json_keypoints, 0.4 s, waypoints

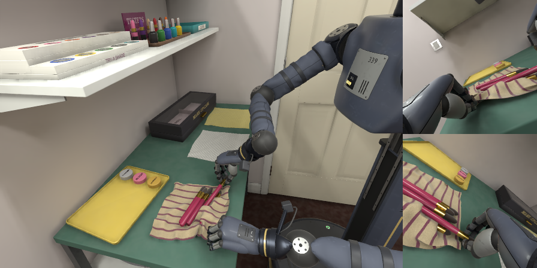R 505 37 492, 9 -5 -99, 88 -47 11, 7, tips 16 35 124, 21 57 126, 4 57 125, -13 52 121, -28 53 109. L 539 251 487, 58 -31 -75, -77 11 -63, 0, tips 14 -41 125, 21 -46 124, 4 -48 126, -13 -47 122, -27 -49 109. Base. Camera 524 623 1021, 8 -86 -50, -100 -6 -6
{"right": {"points": [494.1, 42.8, 611.0, 493.4, 43.3, 490.2, 517.2, 30.5, 493.1], "thumb": [15.5, 34.6, 124.1], "index": [20.9, 56.8, 126.1], "middle": [3.5, 56.8, 125.3], "ring": [-13.0, 52.2, 121.0], "little": [-27.9, 53.2, 109.5]}, "left": {"points": [468.9, 287.5, 577.6, 531.0, 251.7, 480.8, 546.3, 249.6, 493.5], "thumb": [14.1, -40.6, 124.9], "index": [21.4, -46.2, 124.2], "middle": [4.0, -48.3, 126.4], "ring": [-12.9, -47.2, 121.6], "little": [-27.1, -49.2, 109.4]}, "base": [0.0, 0.0, 0.000]}

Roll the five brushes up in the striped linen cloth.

{"right": {"points": [483.8, 22.8, 612.2, 486.1, 21.6, 491.8, 503.6, 12.2, 493.9], "thumb": [14.5, 55.6, 116.1], "index": [20.0, 42.4, 120.5], "middle": [4.2, 52.3, 123.2], "ring": [-12.1, 48.5, 119.2], "little": [-27.8, 53.1, 109.5]}, "left": {"points": [468.8, 287.3, 577.7, 530.9, 251.6, 480.9, 546.2, 249.4, 493.6], "thumb": [17.8, -66.4, 113.6], "index": [19.2, -34.4, 118.6], "middle": [4.8, -40.1, 122.0], "little": [-27.1, -49.6, 109.4]}, "base": [0.0, 0.1, 0.000]}
